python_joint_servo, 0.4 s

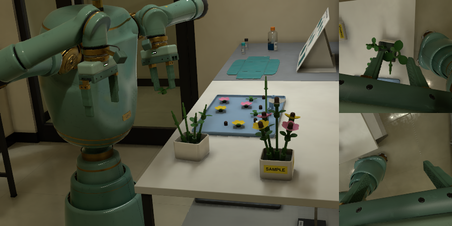R joints 161 87 -129 116 158 -141 85, 361 -441 1083, 0 0 -100, 0 -100 0, 110. L joints 115 -5 -88 95 123 -98 34, 390 -138 1046, 18 -16 -97, -97 12 -20, 48. Torso joints 284. Base. Camera 1047 -1427 1457, -42 84 -33, 90 42 -8
right.servo_j([2.818, 1.517, -2.244, 2.027, 2.760, -2.466, 1.489])
right.gripper.move(0.110)
left.servo_j([2.008, -0.091, -1.542, 1.657, 2.154, -1.710, 0.585])
left.gripper.move(0.048)
torso.move(0.284)
base.move(0.000, 0.000, 0.000)

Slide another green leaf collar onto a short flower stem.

right.servo_j([2.819, 1.519, -2.243, 2.027, 2.761, -2.469, 1.489])
left.servo_j([1.940, -0.103, -1.623, 1.661, 2.027, -1.646, 0.652])
left.gripper.move(0.038)
